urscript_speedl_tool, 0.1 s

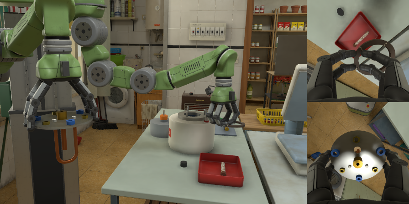R -208 176 619, 0 100 0, 83 0 56, 126, tips 19 -71 147, 18 71 147, -18 72 146, -18 -71 147. L 265 306 1001, 4 100 -3, 86 -2 52, 9, tips 19 14 131, 18 -11 131, -18 -12 130, -18 11 131. Base. Camera 503, 0 21 98, 100 -1 0

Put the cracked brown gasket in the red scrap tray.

speedl(in_tool([0.000, 0.000, 0.000, 0.00, 0.00, 0.00]), a=5) # right
rq_move(29) # right
set_thumb([0.000, 0.000, 0.000]) # right
set_index([0.000, 0.000, 0.000]) # right
set_middle([0.000, 0.000, 0.000]) # right
set_ring([0.000, 0.000, 0.000]) # right
speedl(in_tool([0.026, -0.042, 0.195, -0.12, -0.26, -1.47]), a=5) # left
rq_move(255) # left
set_thumb([-0.001, 0.000, -0.009]) # left
set_index([0.000, 0.000, 0.000]) # left
set_middle([0.000, 0.000, 0.000]) # left
set_ring([0.000, 0.000, 0.000]) # left
set_base([0.000, 0.000, 0.00])
